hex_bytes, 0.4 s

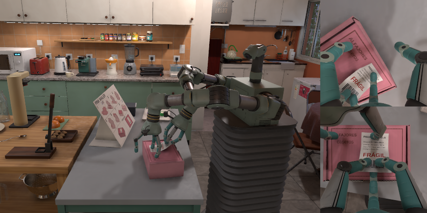R 50 575 1204, -52 85 -10, 25 26 93, 10, tips 0 -14 146, 10 6 145, -11 6 145. L -43 591 1134, -12 99 -8, -97 -14 -20, 98, tips 0 57 146, 49 -29 147, -49 -28 146. Base. Camera 693, 1 31 95, 100 -2 0

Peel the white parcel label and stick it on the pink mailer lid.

8027FE805800800800C2E8007F37FD8117FD7FD7BC82E8007FB7FD8008008008004E18008008008008008007F67FF80F800800800
